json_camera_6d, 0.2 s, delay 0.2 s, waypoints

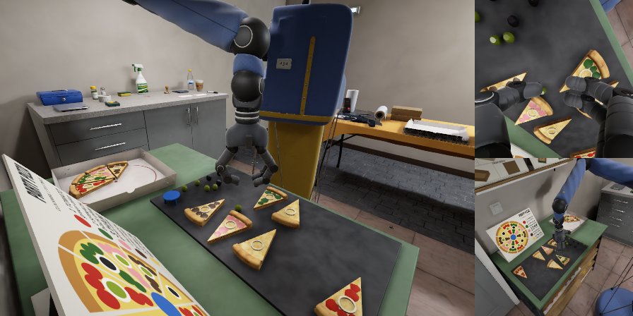R 25 70 626, 0 92 40, 100 -3 7, 34, tips 0 -29 159, 15 27 160, -15 27 160. Base. Camera 394, 2 -91 -41
{"arm": {"position": [0.025, 0.070, 0.626], "rotation": [-0.076, -0.398, 0.914, 0.997, -0.035, 0.068], "gripper": 0.034, "thumb": [0.000, -0.029, 0.159], "index": [0.015, 0.027, 0.160], "middle": [-0.015, 0.027, 0.160]}, "base": [0.000, 0.000, 0.000]}

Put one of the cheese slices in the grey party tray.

{"arm": {"position": [0.087, 0.087, 0.605], "rotation": [0.128, -0.393, 0.911, 0.992, 0.049, -0.118], "gripper": 0.037, "thumb": [0.000, -0.031, 0.160], "index": [0.015, 0.028, 0.160], "middle": [-0.015, 0.029, 0.160]}, "base": [0.000, 0.000, -0.001]}
